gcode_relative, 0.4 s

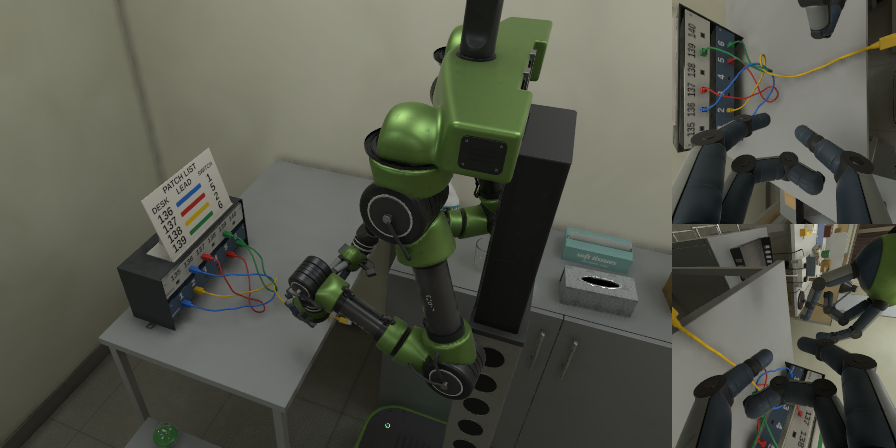R 331 9 1029, 41 81 -42, 3 45 90, 4, tips 0 -21 146, 12 23 146, -12 -22 97. L 365 120 1039, 62 -36 -70, -72 8 -69, 4, tips 0 21 146, 12 -23 146, -12 22 97. Base. Camera -89 918 1998, 31 -74 -60, -92 -39 0

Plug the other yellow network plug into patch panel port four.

T1 G91 G1 X-62.7 Y-37.7 Z-59.0 A-1.9 B12.2 C-15.7 S4.3
T2 G91 G1 X43.3 Y6.9 Z20.4 A13.0 B-6.0 C-28.9 S4.4
